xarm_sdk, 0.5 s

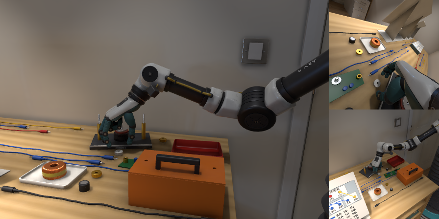R 565 -454 862, 0 0 -100, 97 23 0, 46, tips 15 16 124, 24 77 125, 7 77 125, -10 41 63, -21 39 56. Base. Camera 454 262 1138, -4 -97 -23, -100 3 3
arm.set_servo_cartesian([565.2, -453.6, 862.0, -180.0, 0.0, 103.2])
arm.set_gripper_position(408)
arm.move_thumb(15.3, 16.2, 124.5)
arm.move_index(24.0, 77.4, 125.4)
arm.move_middle(6.7, 77.0, 125.4)
arm.move_ring(-9.6, 40.6, 62.8)
arm.move_little(-21.5, 39.3, 55.9)
base.move(0.0, 0.0, 0.0)

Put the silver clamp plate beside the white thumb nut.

arm.set_servo_cartesian([569.7, -544.0, 914.7, -179.8, 0.3, 96.7])
arm.set_gripper_position(375)
arm.move_thumb(15.3, 18.0, 124.4)
arm.move_index(23.3, 76.2, 125.5)
arm.move_middle(6.7, 75.4, 125.4)
arm.move_ring(-9.6, 40.6, 64.9)
arm.move_little(-21.5, 39.3, 57.9)
